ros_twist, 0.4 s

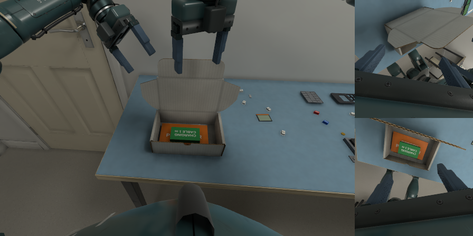R 463 -17 278, 0 1 -100, 50 -87 0, 90. L 542 146 238, -29 -58 -76, -33 -68 65, 110. Base. Head 4 46. Camera 110 6 460, 69 5 -72, 7 -100 0

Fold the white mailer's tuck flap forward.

right_twist: {linear: {x: 0.146, y: 0.003, z: 0.006}, angular: {x: 0.01, y: 0.02, z: -1.14}}
right_gripper: {position: 0.090}
left_twist: {linear: {x: 0.000, y: 0.000, z: 0.000}, angular: {x: 0.00, y: 0.00, z: 0.00}}
left_gripper: {position: 0.110}
cmd_vel: {linear: {x: 0.000, y: 0.000}, angular: {z: 0.000}}
head: {pan: 0.00, tilt: 0.00}
